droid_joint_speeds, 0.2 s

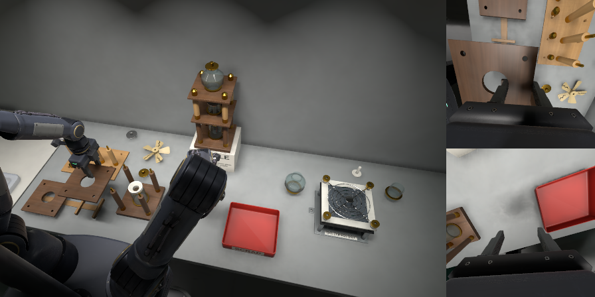R joints 22 20 16 118 -36 46 32, 382 -278 981, 1 0 -100, -23 -97 0, 72. L joints -39 32 -38 112 -2 43 96, 414 173 994, 0 1 -100, 100 0 0, 50. Torso joints 585. Base. Camera -119 -472 1887, 63 15 -77, 21 -98 -2

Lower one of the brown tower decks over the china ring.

[0.00, 0.00, 0.00, 0.00, 0.00, 0.00, 0.00, 0.35, -0.30, 0.27, 0.14, -0.49, 0.15, 0.38, 0.37, 0.64, 0.000, 0.000, 0.000, 0.00]
